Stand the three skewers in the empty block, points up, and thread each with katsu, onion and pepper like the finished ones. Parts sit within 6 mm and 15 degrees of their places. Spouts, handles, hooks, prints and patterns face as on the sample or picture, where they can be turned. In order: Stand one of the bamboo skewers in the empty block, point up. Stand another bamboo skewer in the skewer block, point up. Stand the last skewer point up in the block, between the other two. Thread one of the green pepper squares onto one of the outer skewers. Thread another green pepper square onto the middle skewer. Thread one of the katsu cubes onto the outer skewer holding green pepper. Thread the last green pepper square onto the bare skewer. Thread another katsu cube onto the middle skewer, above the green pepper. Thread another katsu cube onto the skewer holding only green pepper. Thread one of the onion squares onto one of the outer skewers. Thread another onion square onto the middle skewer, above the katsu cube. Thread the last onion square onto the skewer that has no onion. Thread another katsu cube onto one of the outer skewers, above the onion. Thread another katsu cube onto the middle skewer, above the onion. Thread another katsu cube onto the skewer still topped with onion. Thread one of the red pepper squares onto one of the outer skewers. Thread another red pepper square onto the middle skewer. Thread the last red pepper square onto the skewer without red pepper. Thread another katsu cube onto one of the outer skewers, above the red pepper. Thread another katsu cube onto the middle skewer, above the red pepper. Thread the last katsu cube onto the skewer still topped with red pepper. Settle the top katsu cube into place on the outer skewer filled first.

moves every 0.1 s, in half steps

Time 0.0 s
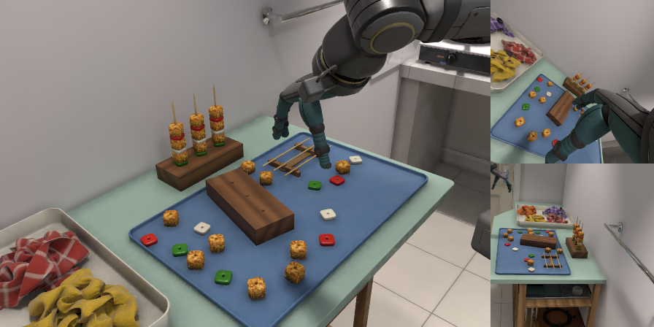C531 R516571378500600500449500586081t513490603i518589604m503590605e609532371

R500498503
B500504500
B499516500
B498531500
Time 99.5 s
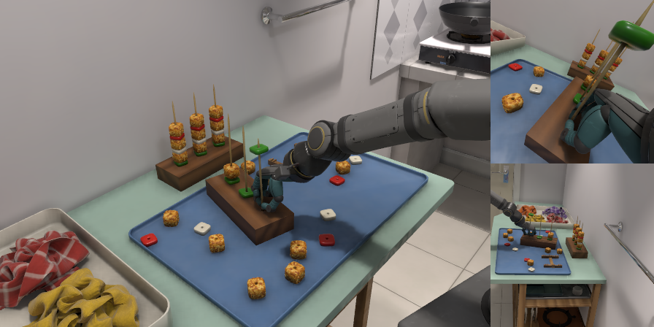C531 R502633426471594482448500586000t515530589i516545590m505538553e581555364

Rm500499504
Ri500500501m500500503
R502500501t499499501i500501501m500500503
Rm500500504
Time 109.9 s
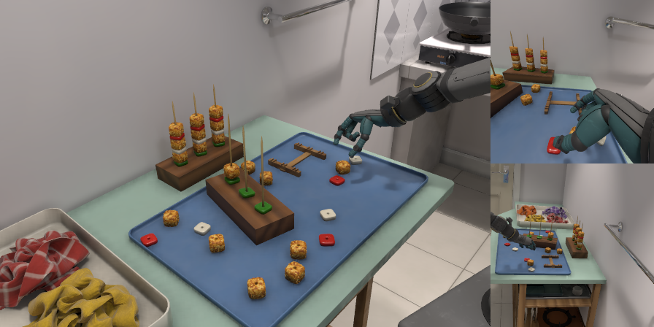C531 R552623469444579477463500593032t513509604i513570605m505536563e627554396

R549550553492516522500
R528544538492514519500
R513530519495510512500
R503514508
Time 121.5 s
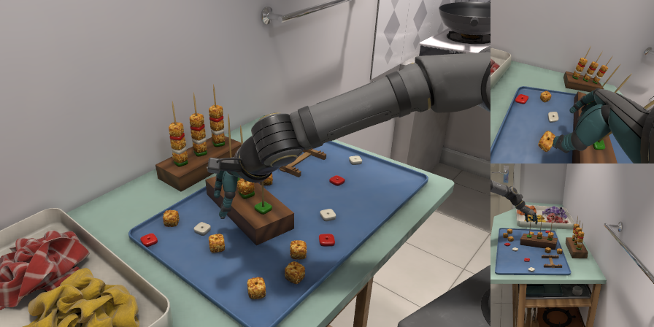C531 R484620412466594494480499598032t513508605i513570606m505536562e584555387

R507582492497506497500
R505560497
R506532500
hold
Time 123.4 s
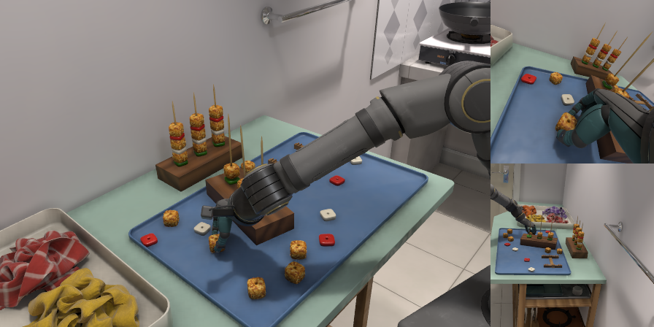C531 R481638410466594494482500598017t513518604i513560605m505536562e575561389

Rt500503500i500495500
Ri501496499
Rt501507499i501492498m500500498
Rt501511497i501489496m500500497
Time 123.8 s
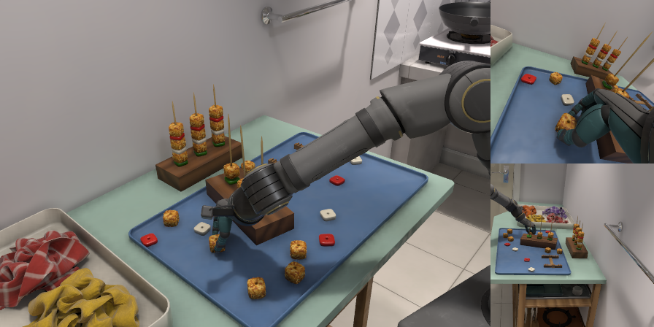C531 R481638410466594494482500598015t513519605i513557605m506536562e575561389

Rt501512497i501489497
R502496501t501513497i502489497m500500497
R504482501m500500497
R507462501
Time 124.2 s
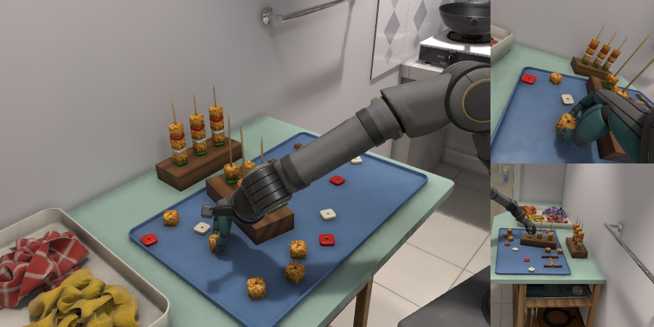C531 R481637410466594494482500598013t513521604i513556605m506536558e575560389

R517432496500494497500m500500497
R528408492501490496500
R539390491501484496500
R546382495501482496500m500500498
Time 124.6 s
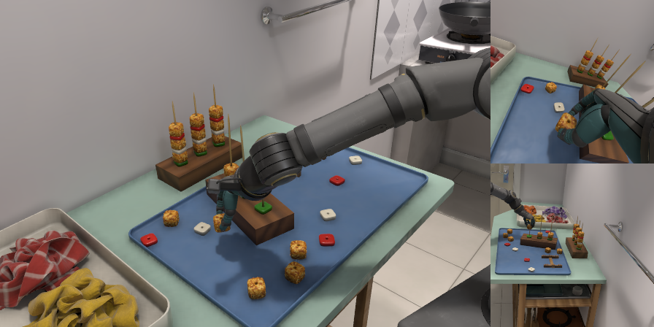C531 R485622409468595493477500597013t513521604i513556605m506536555e583555386

R550380500501478496500
R550378506502476494500
R548380520501474496500m500501499
R547384535500472497500
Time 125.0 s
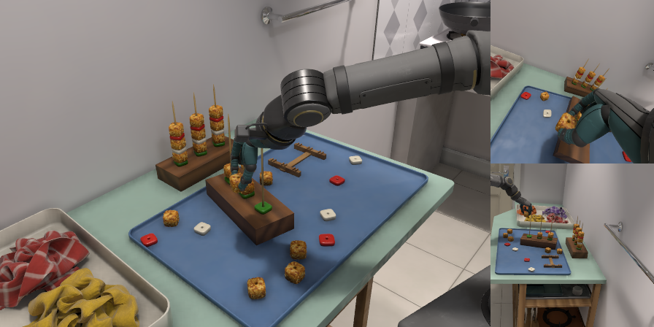C531 R494600410472596489463500593013t513521604i513556605m506537554e597549380

R544400553497468500500
R539418568496466502500
R533442584496466505500
R527464592496470505500
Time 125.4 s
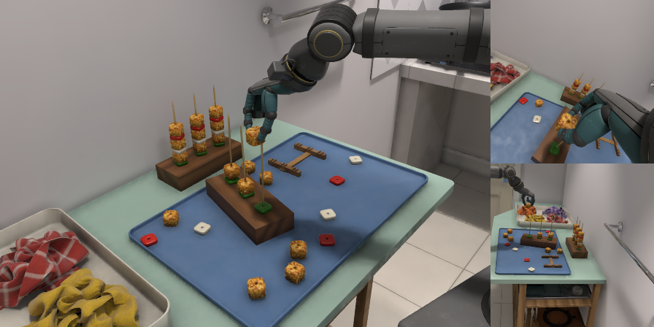C531 R501586418474595483447501585013t513521604i513556605m506537553e602548377

R519484582498476506500
R512496563499482504500
R506500536
hold
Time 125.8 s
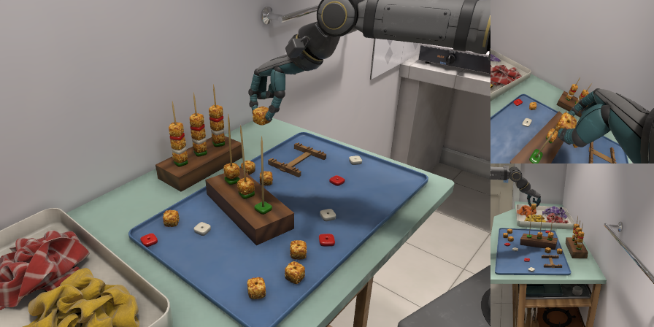C531 R504582432474594478435500576013t513521604i513556605m506537553e601549382

hold
R502500501
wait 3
R501502493t503517495i502483495
R499506486t503519494i502482494
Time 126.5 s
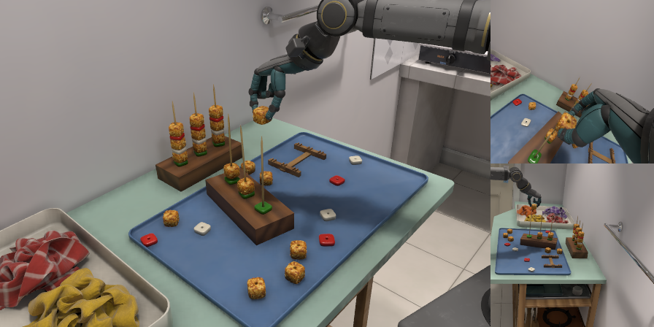C531 R504583433474594478435500576013t513521604i513556605m506537553e601549382

R497508479t503520494i502481494
R497510479
R499512483
R501512490
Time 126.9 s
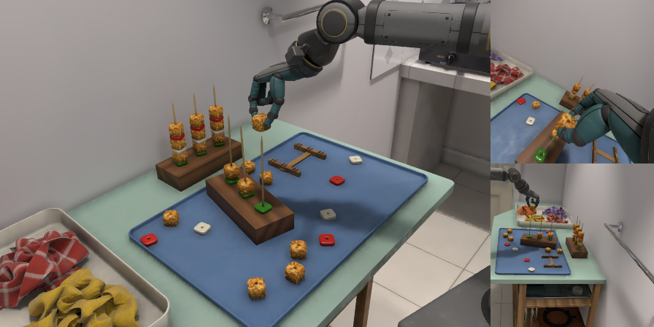C531 R504584429474594478435500576012t514522604i512556605m506537553e602548380

R500512497
R500514500
R502516501
R502520501
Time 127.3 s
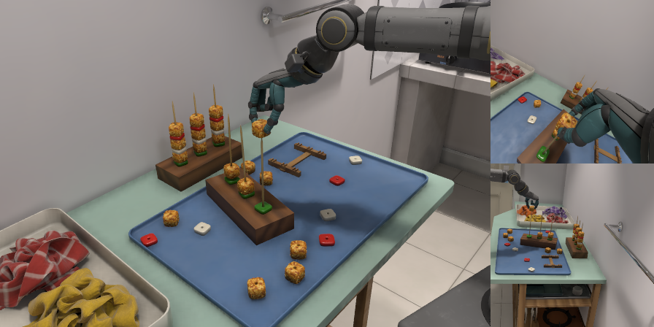C531 R503587428474594478435500576012t514522604i512556605m506537553e602548380

R502526501
R500534500t500519494
R500538500
R500536500
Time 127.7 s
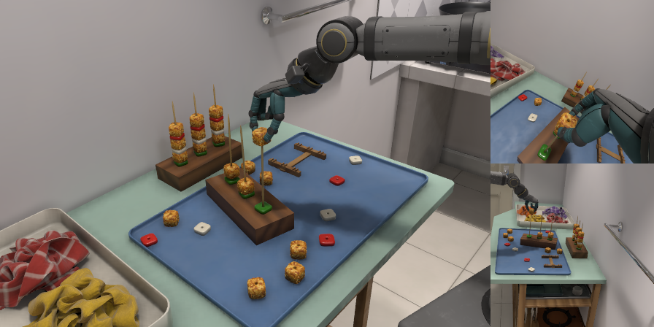C531 R504592428474594478435500576012t514522604i512556605m506537553e602548380

R502520501498508499500
R502504501498516499500
R502498501499524502500
R502500501499524502500
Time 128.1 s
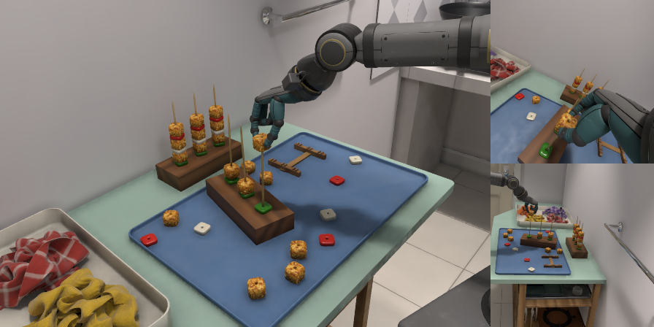C531 R504594428472594480441500581012t513522604i512556605m506537553e602548379

R501516498500518500500
R500536497
R498564496
R497586495
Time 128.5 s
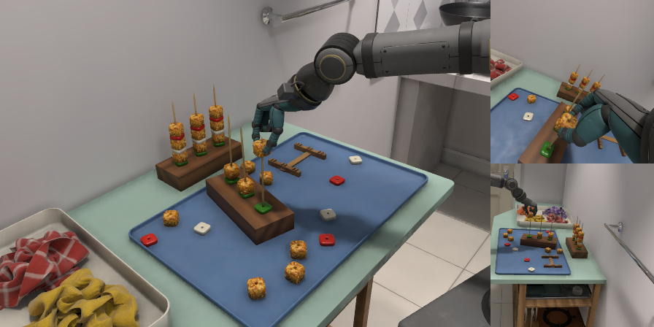C531 R503598427470594482448500586012t513522604i512556605m506537553e602548378

R498600496
R500606497
R500604500
R500596500
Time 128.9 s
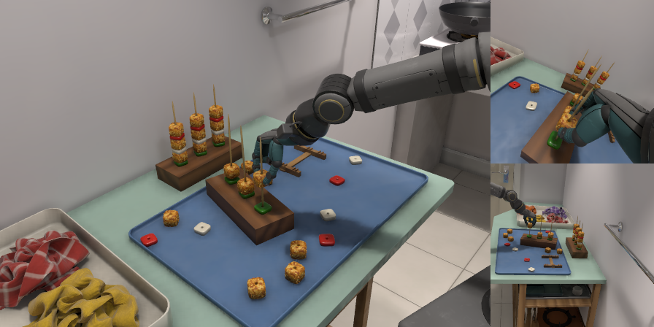C531 R503615427470594482448500586012t514522604i512556605m506537553e600549381

R502578501
R503560500
R503536500
R502520501
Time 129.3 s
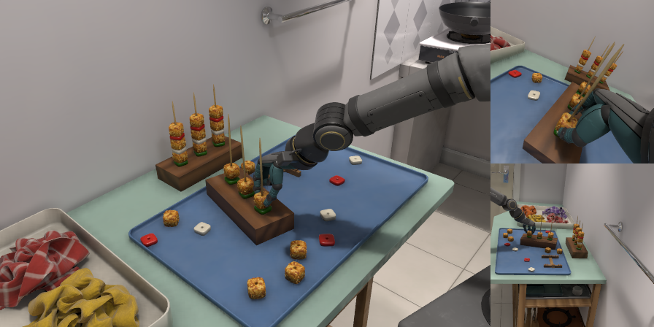C531 R503625426470594482448500585012t514522604i512556605m506537553e597550384

hold
Rt499519494i503480493
hold
hold
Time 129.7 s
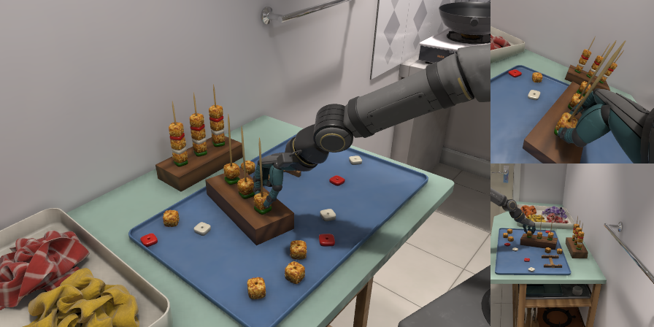C531 R503626426470594482448500585012t513522604i512556605m506537553e597550384

hold
hold
hold
hold
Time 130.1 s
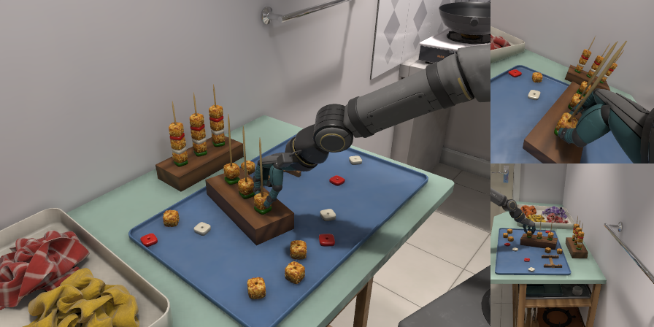C531 R503626426470594482448500585012t513522604i512556605m506537553e597550384

hold
R502502501t500515496i503484495
R502500501t500506499i501494499
R502498501t500499500i500501500
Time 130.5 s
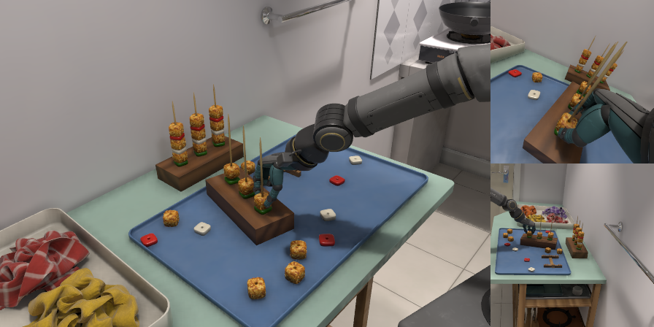C531 R503626426471594482448500585013t513521604i513556605m506537553e597550384

Rt500499500
Rt500499500i500501500
R500498503t500498500i500501500
R505488504t500496500i500505500m500500501
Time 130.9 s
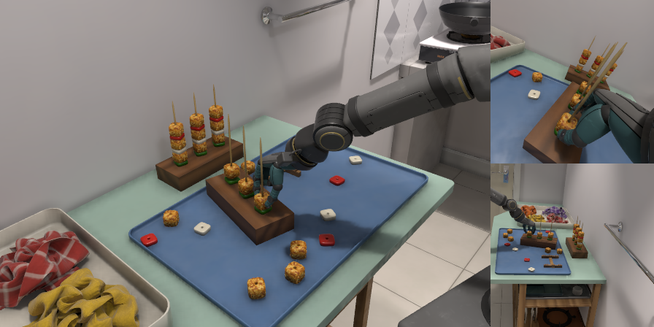C531 R503626426471594482448500585017t513519604i512559605m506537553e597550384

R509470508t500491500i500509500m500499505
R515444510499504502500t500493500i500507500m500500505
R516420509499508502500t500496500m500500505
R513396503499514502500m500500505
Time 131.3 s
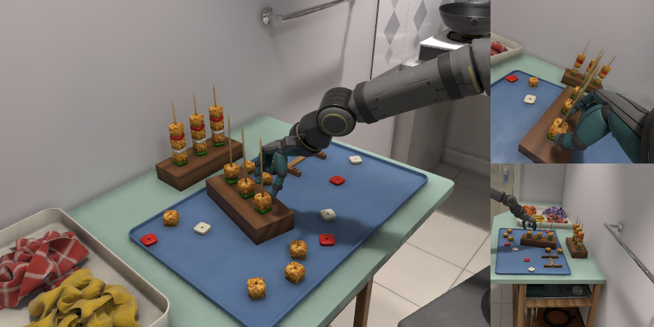C531 R505619428470594482449500586027t513512604i512566605m506537557e601548381

R507382498499520502500
R501380496499526504500
R497390492499528504500
R494414492499526504500
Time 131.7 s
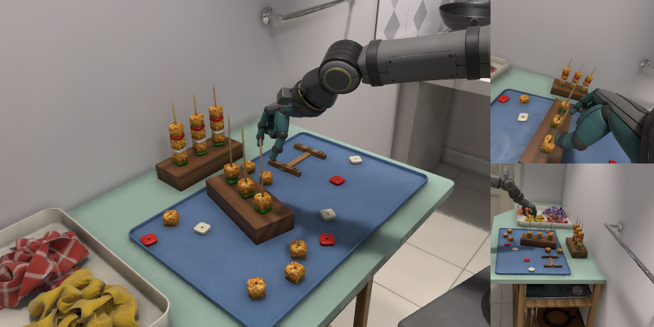C531 R506596427466593487463500593028t513512604i512567605m506537562e604548375

R492438493499520502500
R496466499
R499486502
hold
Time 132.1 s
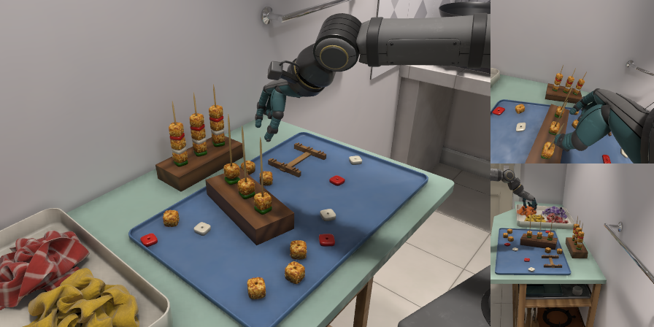C531 R504588426464593489471500596028t513512604i512567605m506537562e603548375

hold
Rm500500501
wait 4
Ri500501500
Rt500495501i500507501
Rt500487501i500515500
Rt500481499i500517499
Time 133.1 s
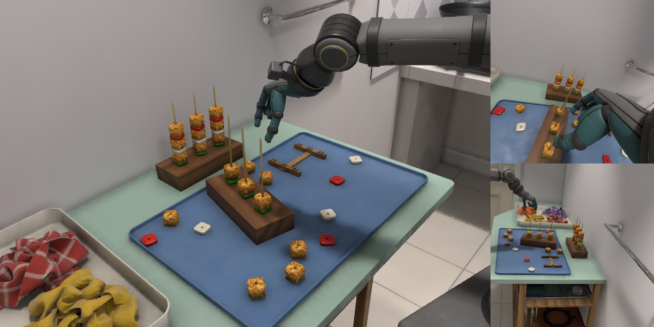C531 R504588426464593489471500596036t513506605i512574606m506537563e603548375

Rt500483498i501515498
hold
hold
hold
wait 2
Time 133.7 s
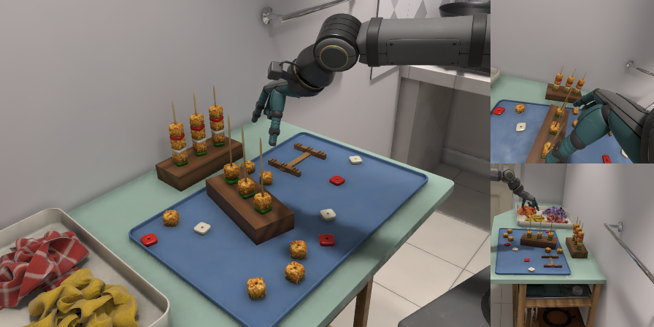C531 R504588426464593489471500596060t512490603i513588604m506537563e603548375

R497484500500508503500t500505501i499494501
R491466498500516503500t500509500i499489495
R481446492499526504500t500512495i500488491
R471440488499536504500t500513488i500491488
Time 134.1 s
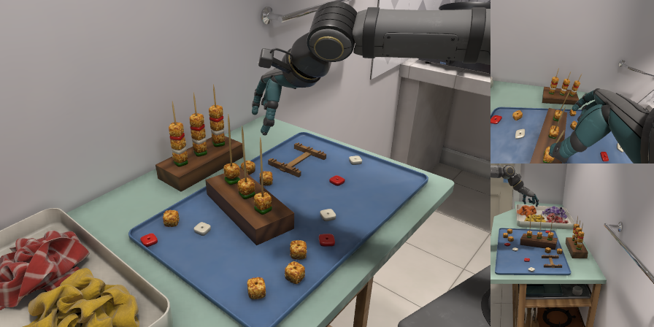C531 R502581425461592493482500598042t513501602i513573599m506537563e602548377

R465450489500540506500t500511487i500495490
R459472489500540506500t500504493i500497494e445518545
R457504492500540506500t500502498i501500500
R453532494500540506500t500504500i501496499m500500499
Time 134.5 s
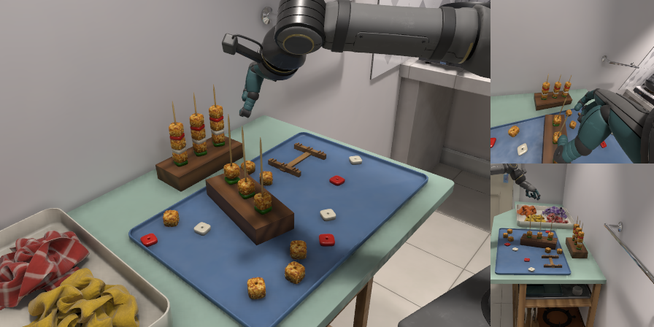C531 R494578424458591504508500600033t513508593i513570593m506537563e593551384

R450564491500540506500t500502498i500499499m499500500
R448588493500538506500t500503500i500496499m500500499
R454606495500534506500t501508498i501492497m500500497
R459612496500530503500t500499499i500501499m500500501
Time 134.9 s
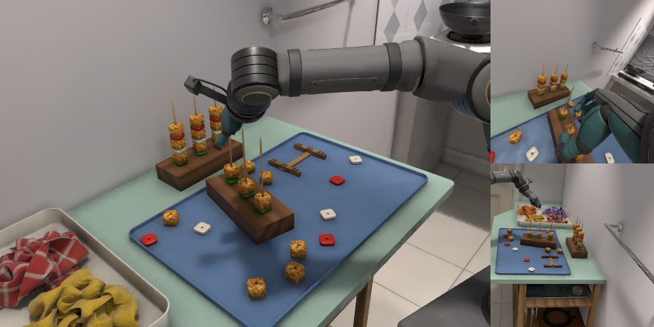C531 R485594423457589514531500595023t513514591i514563591m505537561e579557388

R466614497500526503500m500500501
R467616498500524503500i499505501
R472618499500522503500
R474618499500520503500
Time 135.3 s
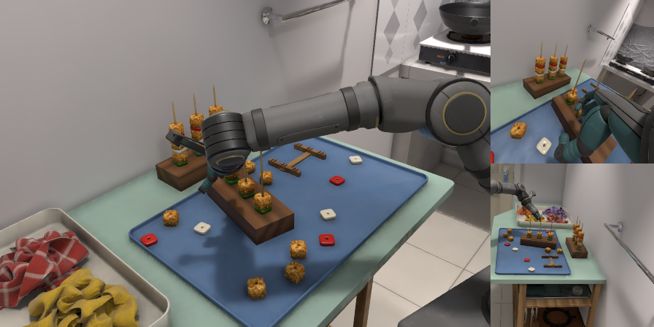C531 R479615422459589521545500589030t513510591i513568591m505537562e568566389

R477612499500518503500e448556505
R482600500502516501500e454558505
R486580501500514500500e463550503
R490556502499510502500
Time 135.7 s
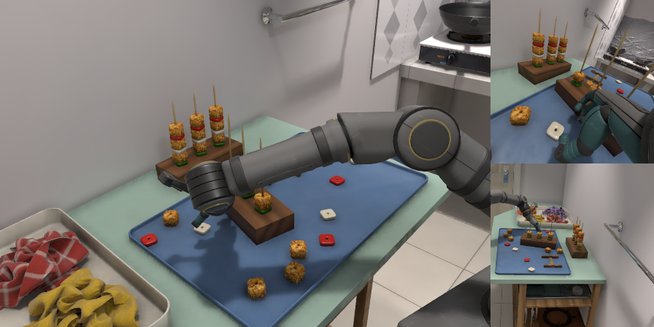C531 R476632422461588525553500585030t513510591i513568591m505537562e559576390

R496528502
hold
hold
R502498501
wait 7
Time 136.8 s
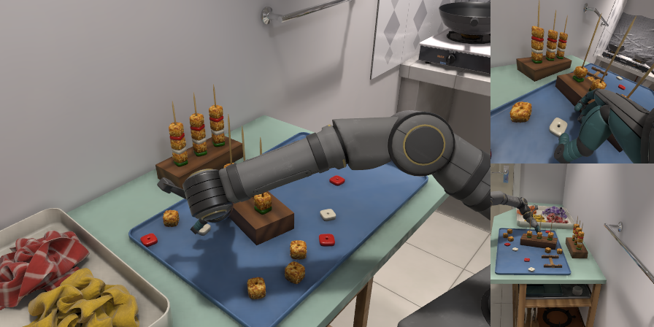C531 R475635422460588525555501584030t513510591i513568591m505537562e558578390

R492510506501504498500t500505500i500495500
R484524510501508498500
R480536511501510498500i501495500
R482536511500508500500t501503500i501495500
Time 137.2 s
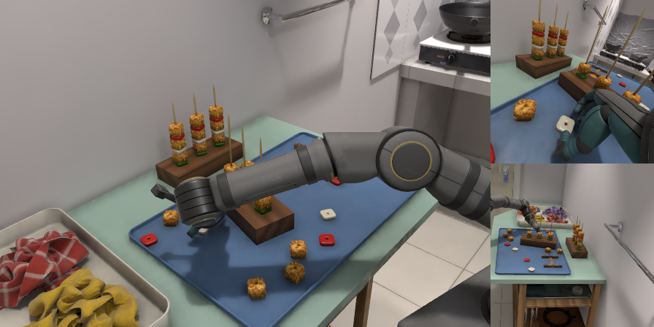C531 R472640424463589528559499581023t513514591i514563591m505537562e554584389

R491528508t501503500i501495500
R495518503i500495500
R500508500t500502500i500495500
Rt500502500i500495500
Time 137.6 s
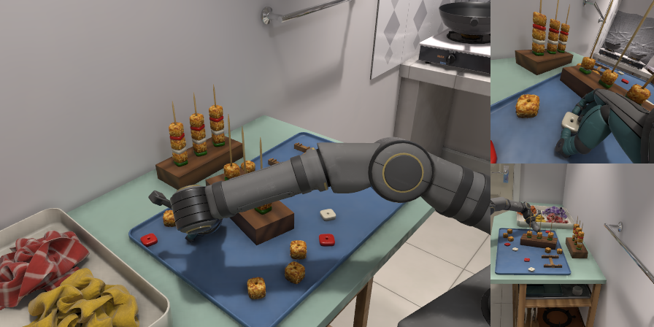C531 R471643425463588528560500580018t514517591i514558591m505537562e552588389

R502500501t500504500i500495500
Rt500500499i500499500
Rt500502499i500498499m500500499
Rt500505498i501495497m500500497
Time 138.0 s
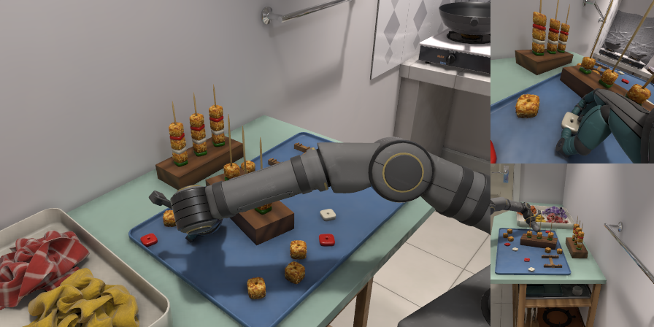C531 R471643425463588528559500580016t514518590i514556592m505537562e552588389

Rt500507498i501494497
Rm500500497
Rt501506498i502492497m500500497
hold
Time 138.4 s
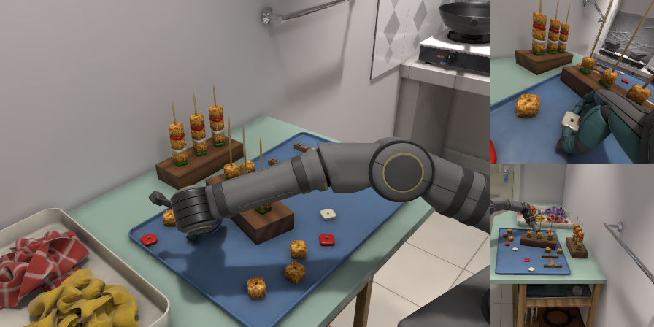C531 R471643425463588528559500580014t514520591i515556592m505537558e552588389

Rm500500497
hold
hold
R502482501m500500498
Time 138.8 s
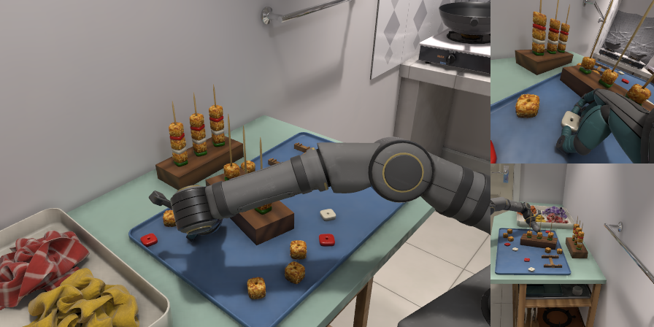C531 R471643425463588528559500580014t515520591i515556592m505537555e552588389

R502462504500498500500
R503434508500494500500
R505416512500488500500m500501498
R507398516500482500500
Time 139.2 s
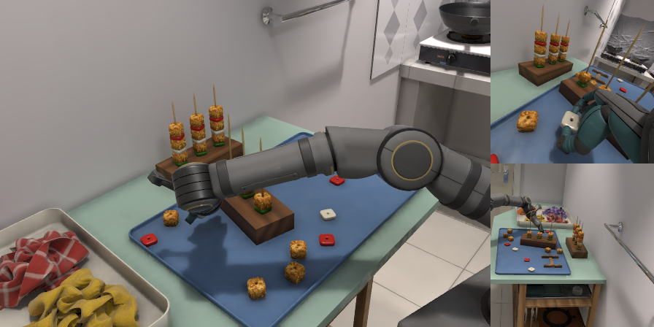C531 R472631426461588526556500583014t515520591i515556592m505537553e555583389

R509388521500476500500
R509382526500472500500
R512382529501470498500
R514384533500466497500e546454521
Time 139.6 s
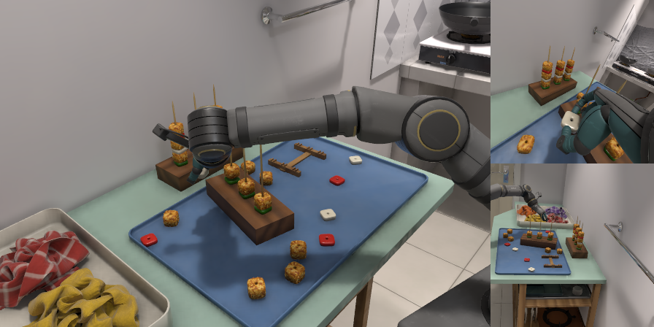C531 R473610430458589519540499592014t515520591i515556592m505538552e562572391

R516386537498462499500e549458523
R519388545498456499500e553460527
R522392551500452500500
R527408557500448500500
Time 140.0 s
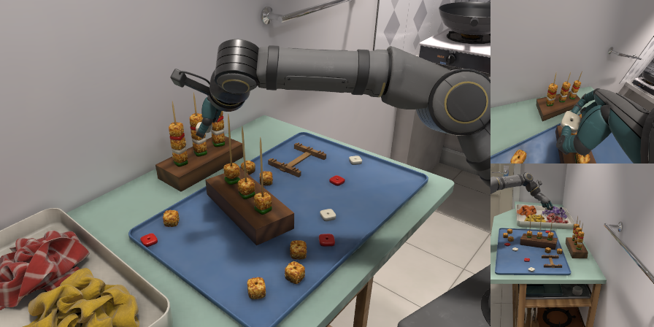C531 R477590438455589506513499599014t515520591i515556592m505538552e572565395

R530430560499446502500
R533458566497442500500
R536482568499440502500
R539504571499440502500
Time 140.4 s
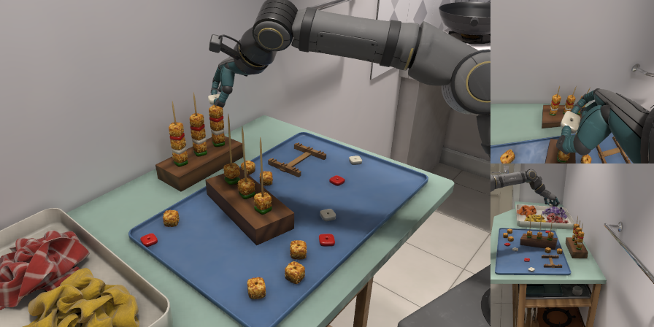C531 R483583449456589489477500597014t515520591i515556592m505538552e582561402

R539518568500442503500
R534522556500452503500
R526520541500464503500
R515510523502480501500
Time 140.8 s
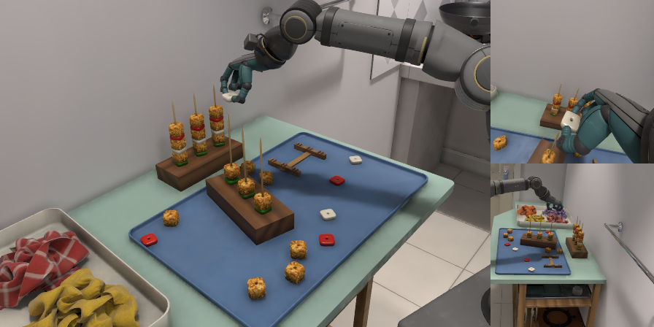C531 R489587457459588477450500587014t515520591i515556592m505538552e591563411

R507504511
R502500504500498500500
hold
hold
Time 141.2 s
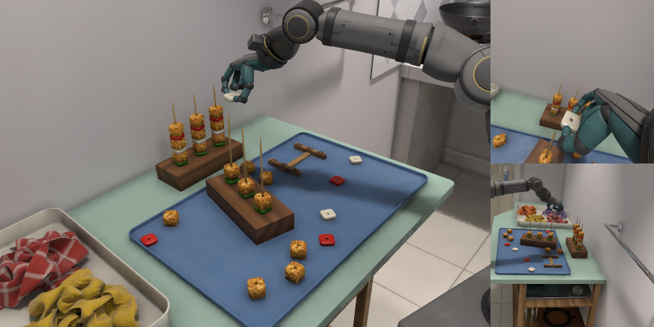C531 R489587458460588476449500586014t515520591i515556592m505538552e591564412

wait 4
R501500498
hold
hold
hold
R498502493t500507498i501490496
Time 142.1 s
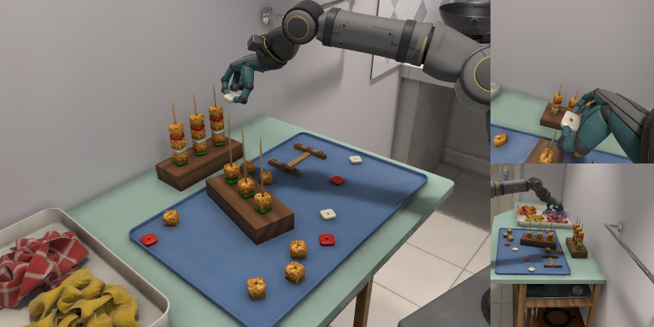C531 R489588458460588476449500586014t515520591i515556592m505538552e591564412

R495506485t500511496i501487494
R491510479500498500500i502486494
R491510479t501512495
R495512485e500502503
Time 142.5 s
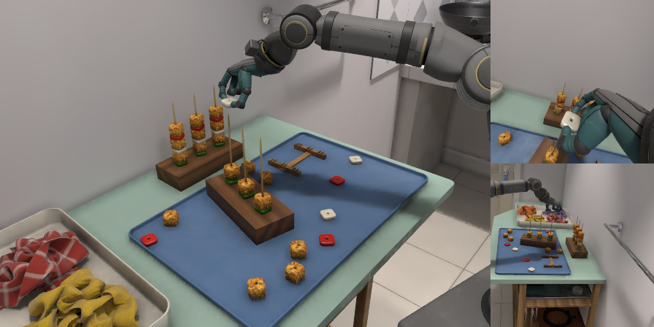C531 R487589455460588476448500585014t515520591i516556592m505538552e591563411

R498512490e502502504
R500514497
R500514500
R500518500
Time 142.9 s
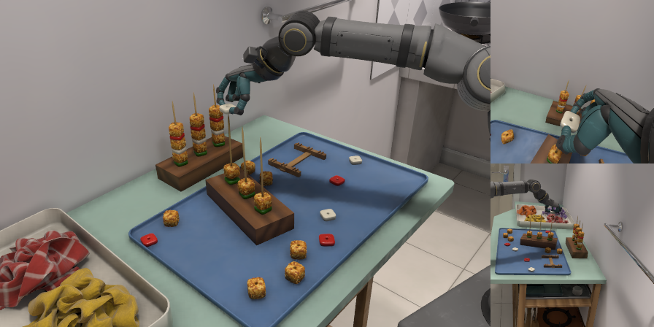C531 R487592453460588476448500585014t515520591i517556592m505538552e592563411

R502520501
R502522501
R502524501
R502526501498500499500
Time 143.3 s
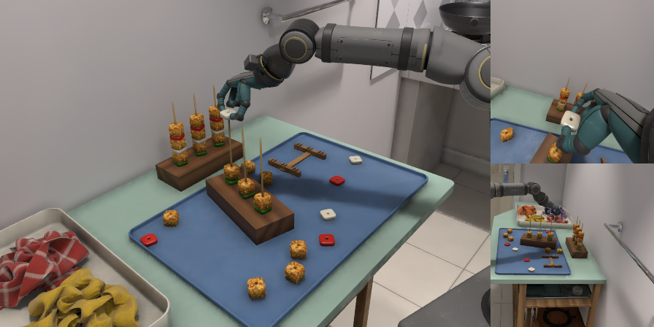C531 R487595453460588476448499585014t515521591i517556592m505538552e593563412

R500526500
R500516500496500505500
R500508500492500512500
R500502500486500520500
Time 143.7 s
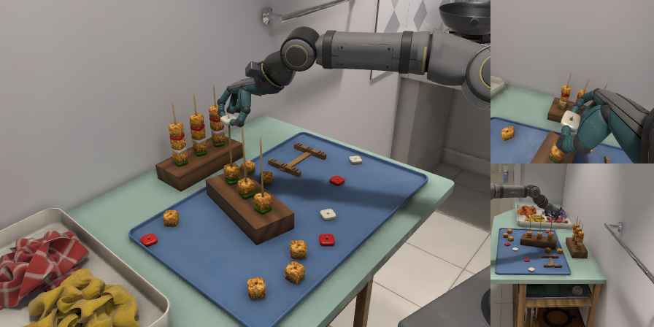C531 R487598453457587474448500585014t515521591i517556592m505538552e594563412

R500502503484500525500
R500500503482500527500i501485493
R502500501484500525500
R502500501486500520500
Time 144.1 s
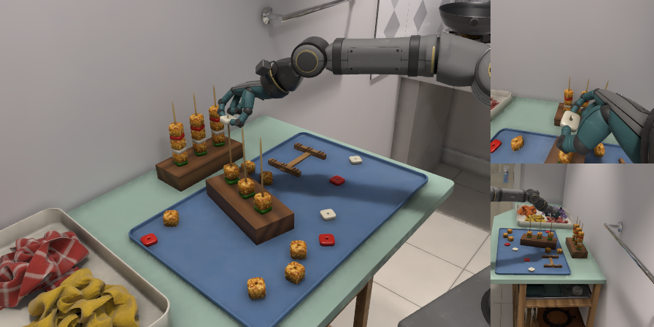C531 R486598453445576466448500586014t515521591i518556592m505538552e599564415

R502504501490500515500
R500520500
R500544497
R497574497
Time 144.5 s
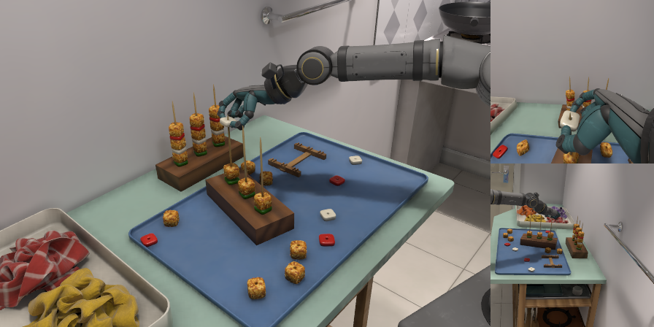C531 R486600453439571463448500586014t516521591i518556592m505538552e601565417

R497598497
R498608499
R501606498
R500588500
